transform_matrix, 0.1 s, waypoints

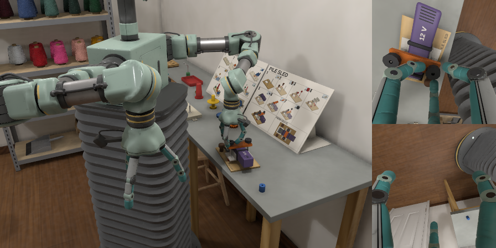R 327 -484 290, 0 0 -100, 0 100 0, 142, tips 0 -82 147, 71 41 147, -71 41 147. L 379 94 98, 0 0 -100, -11 -99 0, 36, tips 0 26 146, 23 -13 146, -23 -13 147. Base. Camera 648 -1017 732, -34 83 -44, 93 37 -3
right matrix: -1.000 0.000 -0.002 0.327 0.000 1.000 0.003 -0.484 0.002 0.003 -1.000 0.290; gripper: 0.142; thumb: 0.000 -0.082 0.147; index: 0.071 0.041 0.147; middle: -0.071 0.041 0.147
left matrix: 0.993 -0.114 -0.002 0.379 -0.114 -0.993 0.004 0.094 -0.002 -0.003 -1.000 0.098; gripper: 0.036; thumb: 0.000 0.026 0.146; index: 0.023 -0.013 0.146; middle: -0.023 -0.013 0.147
base: 0.000 0.000 0.000

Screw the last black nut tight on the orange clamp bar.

right matrix: -1.000 0.000 -0.001 0.327 0.000 1.000 0.002 -0.485 0.001 0.002 -1.000 0.290
left matrix: 0.832 0.555 -0.001 0.378 0.555 -0.832 0.004 0.094 0.002 -0.004 -1.000 0.098; thumb: 0.000 0.025 0.146; middle: -0.022 -0.012 0.146
